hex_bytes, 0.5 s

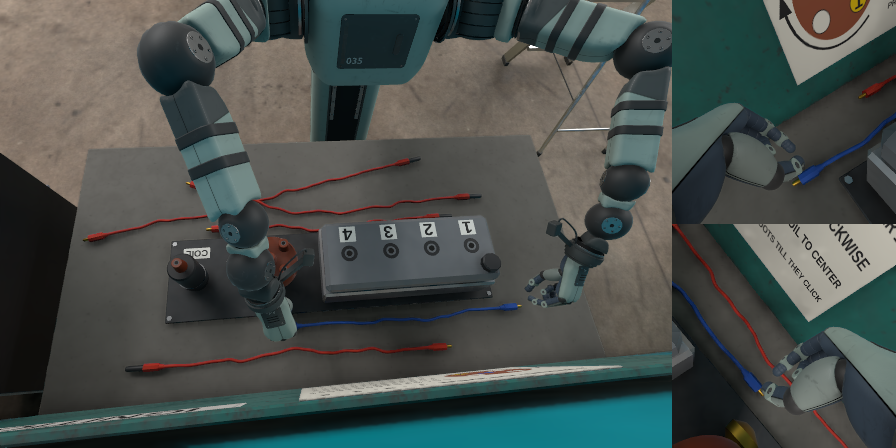R -36 720 98, 8 96 25, 25 22 -94, 3, tips 13 27 103, 14 50 104, 6 37 62, -9 34 55. L 465 728 150, -41 91 -3, -10 -1 100, 0, tips 13 -30 102, 14 -49 103, 5 -36 61, -8 -34 54. Base. Camera 829, 7 92 37, 100 -7 0

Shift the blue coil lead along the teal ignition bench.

78C905A7B800800800E0F7E47468377DC8BA8377FA80081C8008008246E8780A66800800800D25800800800800800800800800800800800800800800800
